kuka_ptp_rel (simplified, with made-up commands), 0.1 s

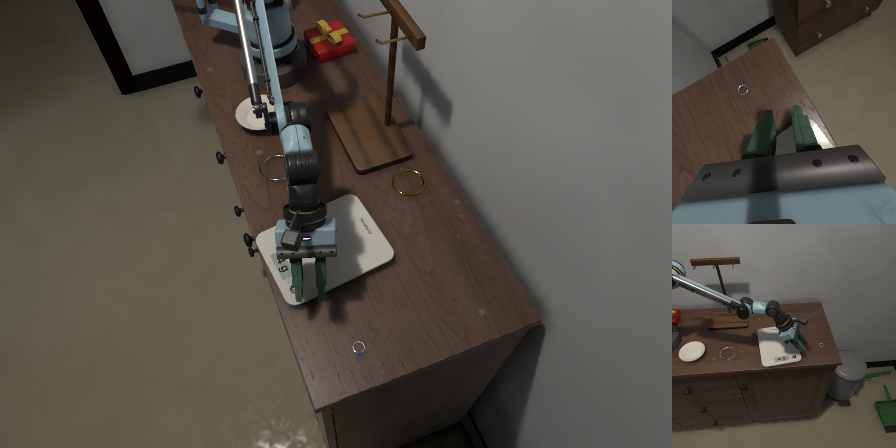R joints -36 54 118 -7 55 -168, 535 357 64, 52 25 -82, 44 -90 0, 26. Camera 855 573 853, -49 -25 -84, -41 91 -3

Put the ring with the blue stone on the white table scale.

PTP_REL {A1 -1.15, A2 3.16, A3 -1.24, A4 -0.32, A5 -2.36, A6 0.03}
GRIP(43.7)
